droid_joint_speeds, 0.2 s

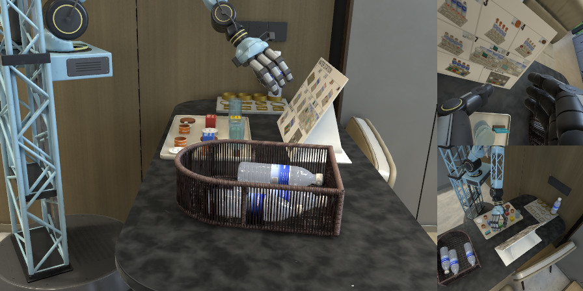R joints 6 36 -37 124 -6 -15 84, 583 -483 218, 37 -59 -72, -40 -80 45, 66, tips 0 -46 175, 30 43 178, 0 44 178, -30 43 178. Torso joints 509. Base. Camera -353 -1631 523, 50 80 -33, 85 -53 2

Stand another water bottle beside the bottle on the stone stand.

[0.52, 0.02, 0.13, -0.33, -0.10, 0.64, -0.03, 0.57, 0.000, 0.000, 0.000, 0.000, 0.000, 0.000, 0.000, 0.000, 0.000, 0.000, 0.000, 0.000, 0.000, 0.000, 0.000, 0.00]
